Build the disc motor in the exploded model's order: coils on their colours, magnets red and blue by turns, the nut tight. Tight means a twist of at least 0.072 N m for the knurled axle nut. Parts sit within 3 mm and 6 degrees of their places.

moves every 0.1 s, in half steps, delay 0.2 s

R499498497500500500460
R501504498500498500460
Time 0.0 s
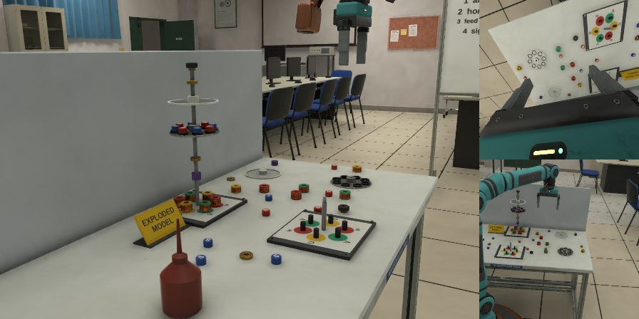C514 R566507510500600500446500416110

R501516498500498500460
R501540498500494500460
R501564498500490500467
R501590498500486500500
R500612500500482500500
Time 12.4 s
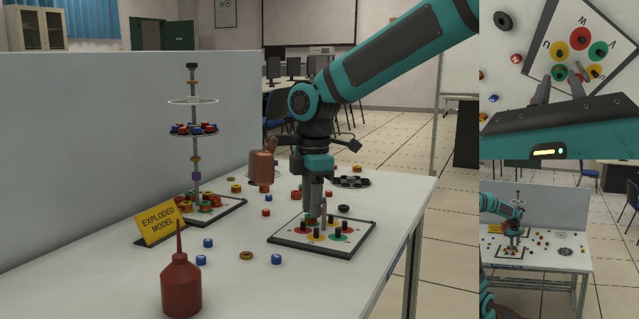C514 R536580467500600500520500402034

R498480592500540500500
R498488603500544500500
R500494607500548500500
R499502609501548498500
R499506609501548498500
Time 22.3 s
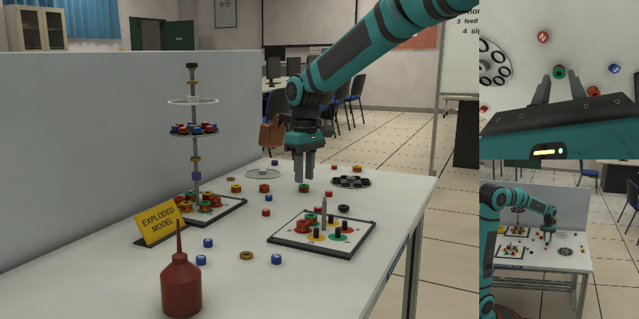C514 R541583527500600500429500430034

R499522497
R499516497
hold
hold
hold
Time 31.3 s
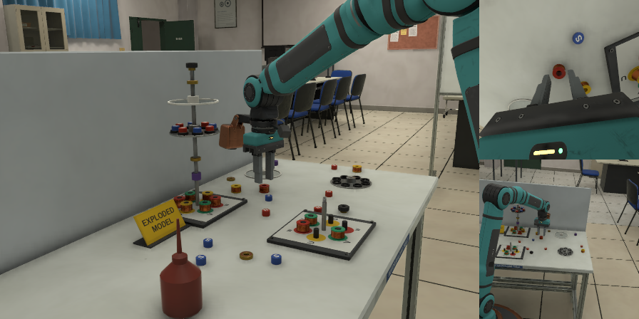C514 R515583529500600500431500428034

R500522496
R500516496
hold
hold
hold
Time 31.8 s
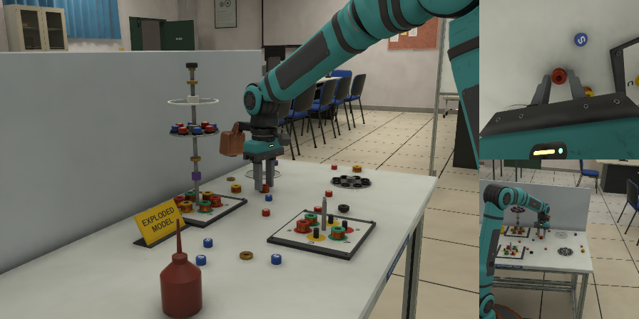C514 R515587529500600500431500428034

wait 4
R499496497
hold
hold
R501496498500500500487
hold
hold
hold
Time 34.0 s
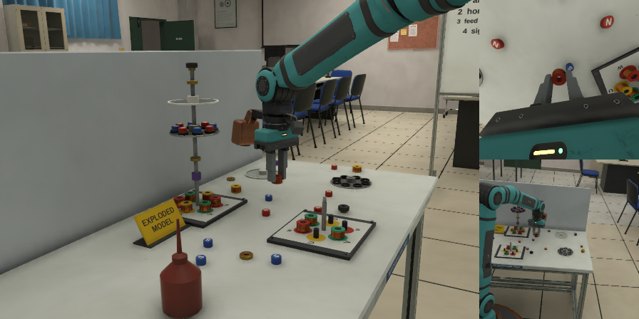C514 R525576509500600500422500437026

R566480369500524500500
R567484367498526499500
R569490368498526499500
R568498370498524499500
R565508373500524500500
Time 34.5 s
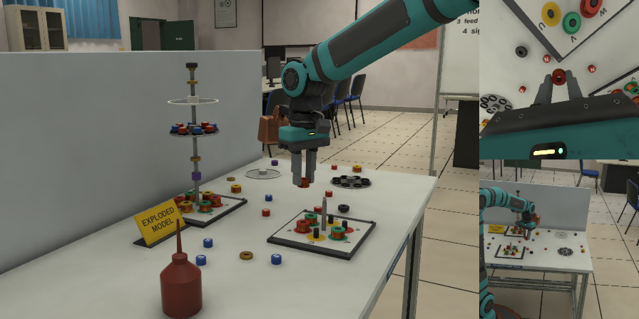C514 R539572481500600500412500453026

R558520385500520500500
R547532404500518500500
R536536430498512499500
R524536456498508499500
R512526477
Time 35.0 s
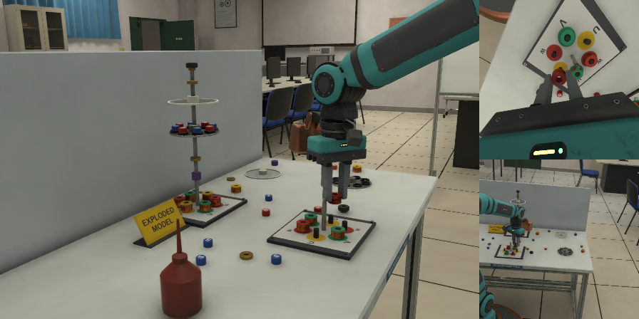C514 R549575461500600500407500465026

R507516490
hold
hold
hold
hold
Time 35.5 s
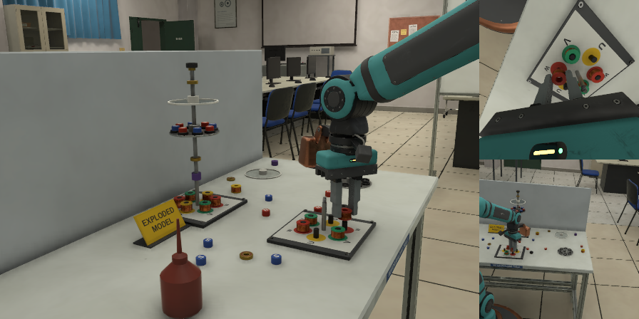C514 R551580457500600500406500467026

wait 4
R502502501
R502506501
R502512501
R501516498
R501520498
R501524498
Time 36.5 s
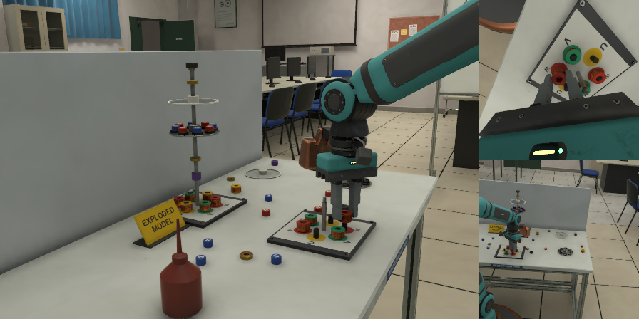C514 R552581457500600500406500467026

R501522498
R501518498
hold
hold
hold
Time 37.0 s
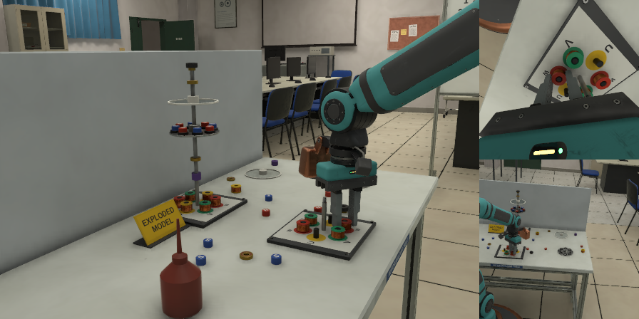C514 R551586457500600500406500467026

R500500500502500501510
R500500500500500500508
hold
hold
R503496499
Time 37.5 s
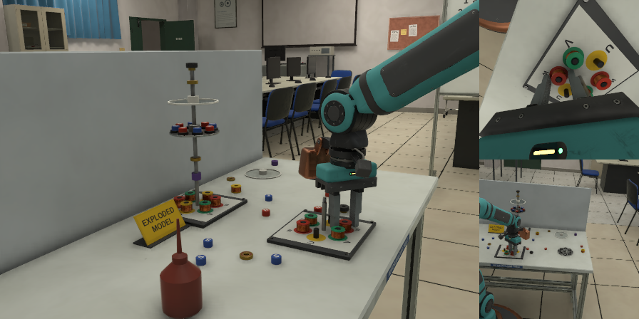C514 R551586457500600500406500467034

R503484499
R503468499
R501450503
R496438514502502501500
R484438542502506501500
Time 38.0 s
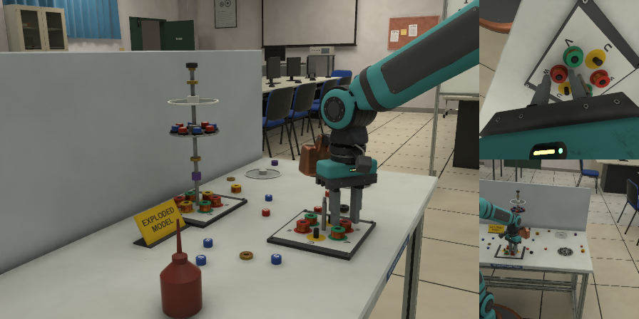C514 R552582458500600500406500467034

R470448576500508500500
R455464607500510500500
R444478623500512500500
R435488630500514500500
R430496631500514500500
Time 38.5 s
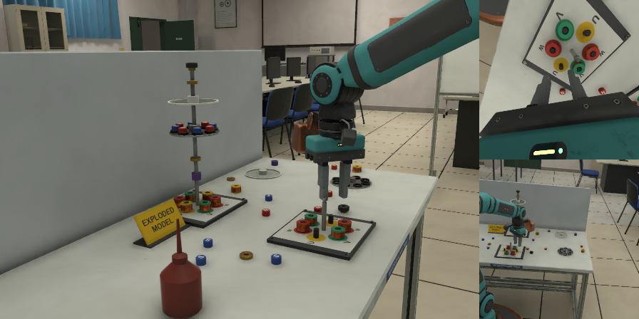C514 R545573472500600500404500472034

R424502629500514500500
R419508626502514501500
R412510622502514501500
R407512618502514501500
R401516612502514501500
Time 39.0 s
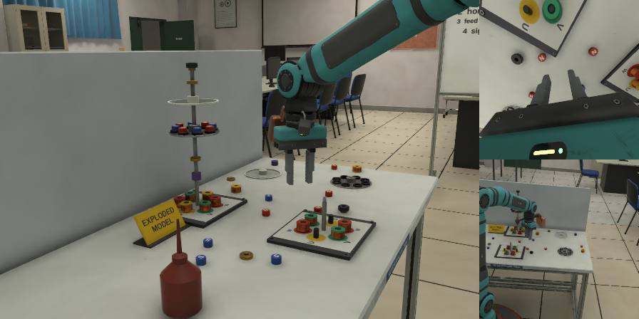C514 R530574498500600500402500481034

R397518607500514500500
R394520601500514500500
R394522594502514501500
R403522580502512501500
R414520566502510501500
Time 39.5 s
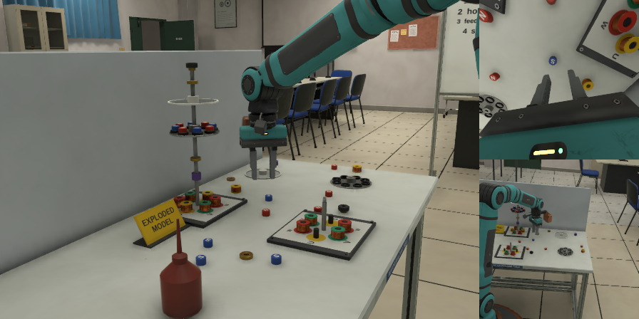C514 R510577520500600499400500491034

R435518546
R454514530502504501500
R475508517
hold
hold
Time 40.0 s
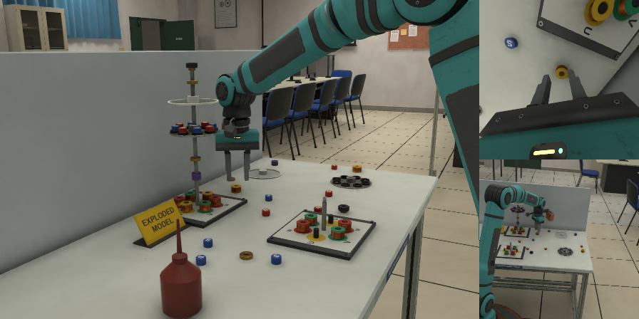C514 R497582529500600500400500496034

hold
hold
R501508498
R502518497
R502526497
R502528497
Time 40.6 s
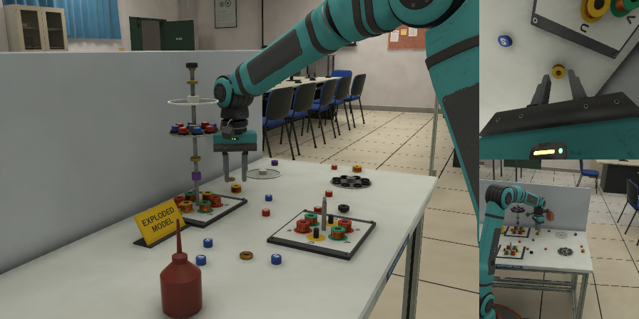C514 R496583530500600500400500496034

R501522498
R501516498
hold
hold
hold
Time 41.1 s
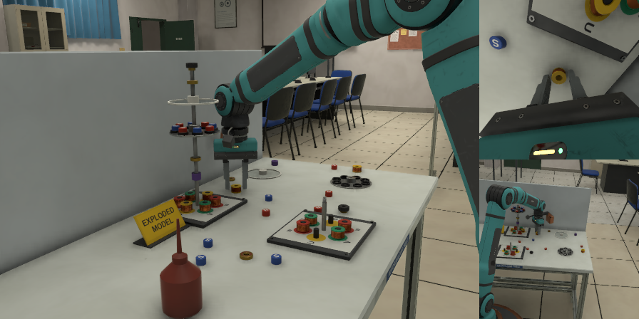C514 R497587530500600500400500496034

hold
R499498497500502500487
hold
hold
hold
R501490498
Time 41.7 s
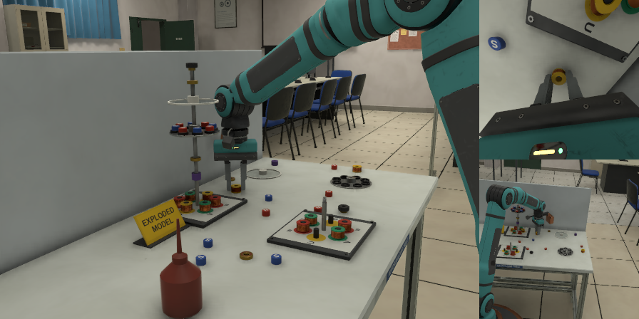C514 R497588530500600500400500497026

R501480498500498500492
R508468488500496500500
R521458471500490500500
R541456448500480500500
R560458422500472500500
R575464403500464500500
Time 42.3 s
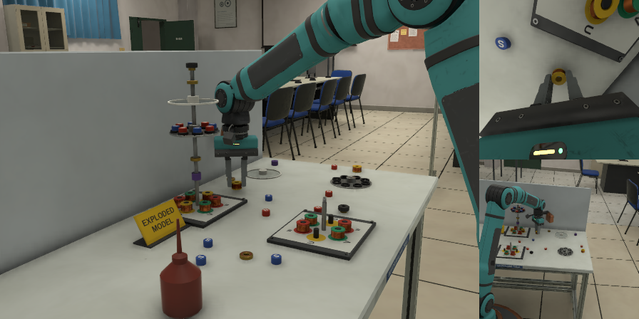C514 R498584528500600500400500493026

R584472392500460500500
R586476389500458500500
R589482388500458500500
R587486387500458500500
R588488386500458500500
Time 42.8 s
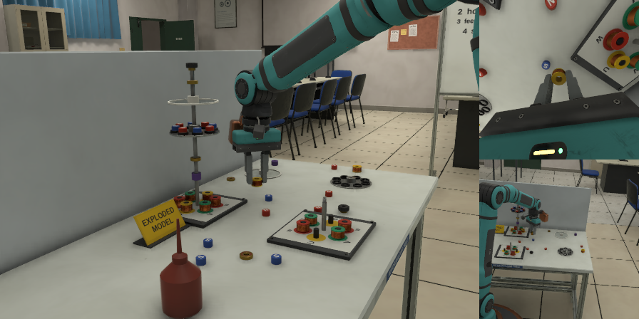C514 R513578509500600500405500469026

R588490386498458499500
R591494385498458499500
R589498388498458499500
R585502391500460500500
R579506401500464500500
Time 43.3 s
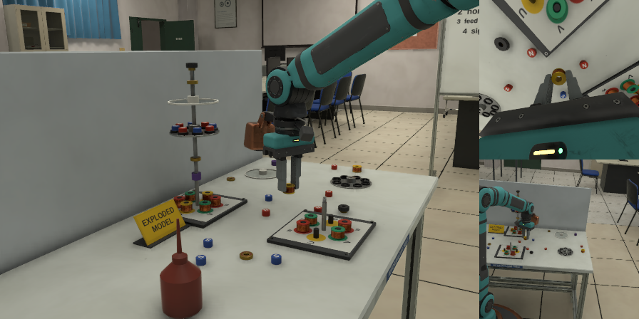C514 R530576487500600500418500443026

R568510413500468500500
R553514432500474500500
R539516451498482499500
R524512470
R513506484500494500500
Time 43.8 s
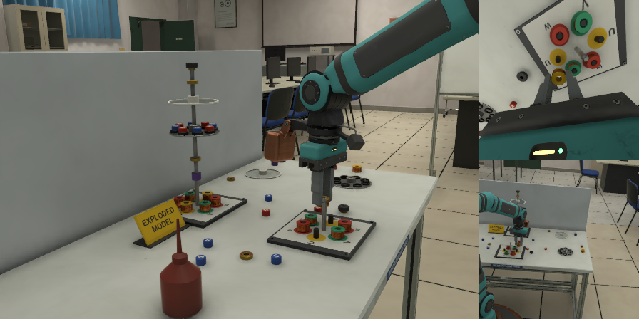C514 R544578469500600500434500425026

R505502492500498500500
R502500497
hold
hold
R500500500
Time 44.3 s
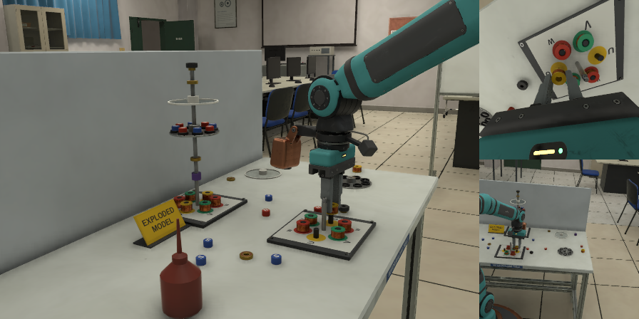C514 R546580466500600500436500423026

R500504500
R500510500
R500514500
R501520498
R501524498
R501522498
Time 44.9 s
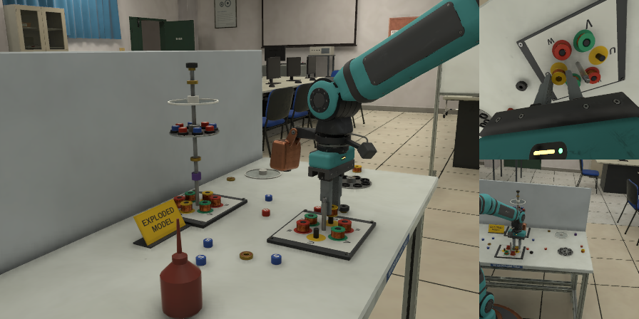C514 R546582467500600500436500423026

R501518498
hold
hold
hold
hold
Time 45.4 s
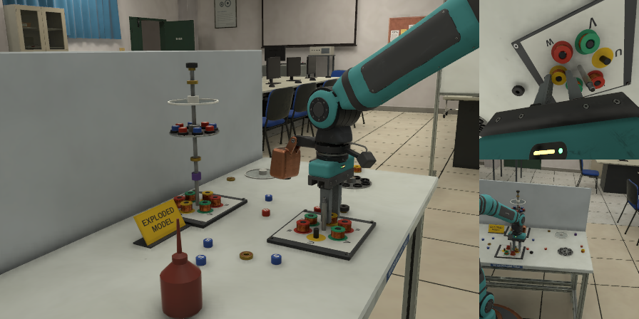C514 R546586467500600500436500423026

R501500498500500500510
R501500498500500500508
hold
hold
R500490500
R500476500
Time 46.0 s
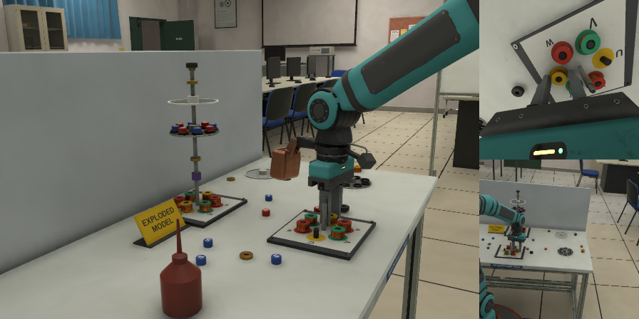C514 R546586467500600500436500423034

R503460502
R506446506
R511442526
R522444557
R535454589
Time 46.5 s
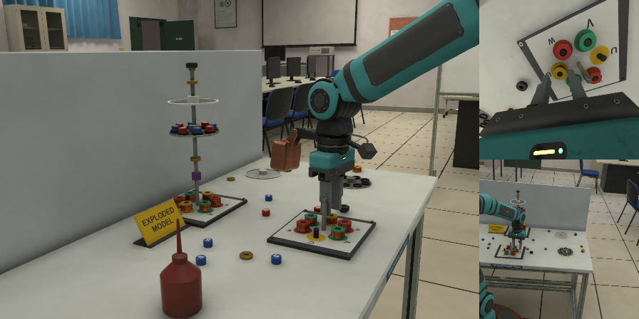C514 R547579468500600500436500423034

R547464616
R553474632
R556482638
R558488642
R558492642
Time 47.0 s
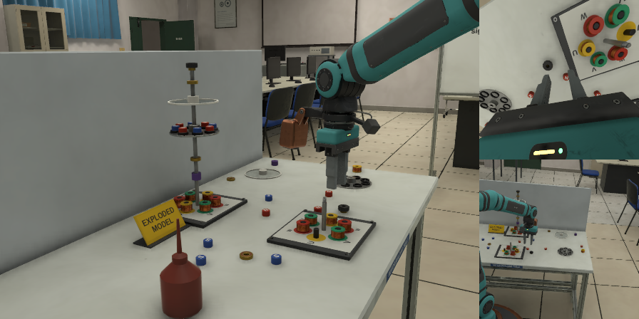C514 R555572489499600499436499423034

R560496643
R560498643
R558500642
R558502642
R557506644
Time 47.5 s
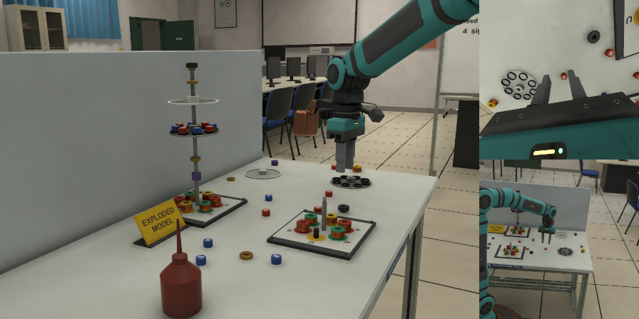C514 R566571518499600499436499423034

R557508644
R558512642
R556514641
R556518638
R554522637
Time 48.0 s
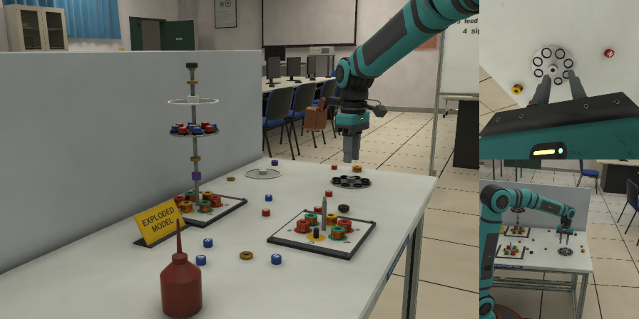C514 R577573547500600499436499423034

R552526626
R544528609
R534528584
R524526556
R514520533
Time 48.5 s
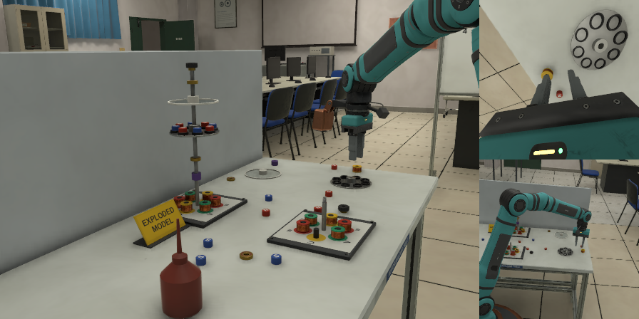C514 R587579571500600499436499423034

R509512515
hold
hold
hold
hold
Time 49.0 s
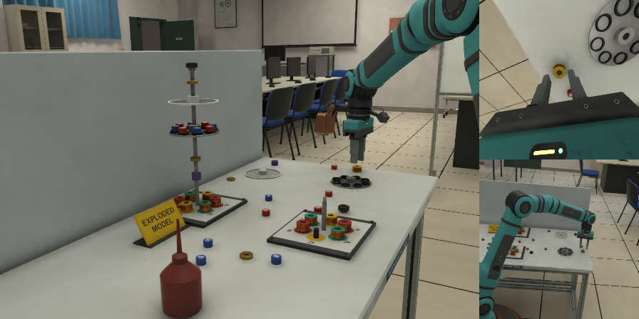C514 R589582575500600500436500423034

hold
hold
R499496497
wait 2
R499506497
R499516494
R499526494
R500528496
R501522498
R501514498
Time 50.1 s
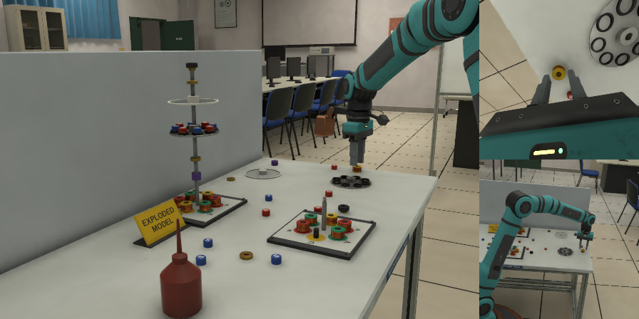C514 R588585575500600500436500423034

R501506498
hold
hold
hold
R499496497500500500487
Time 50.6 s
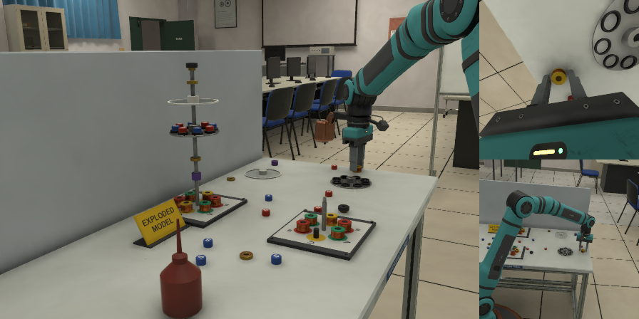C514 R588588575500600500436500423034

hold
hold
hold
R501494498502500501492
R501484498
R500468496
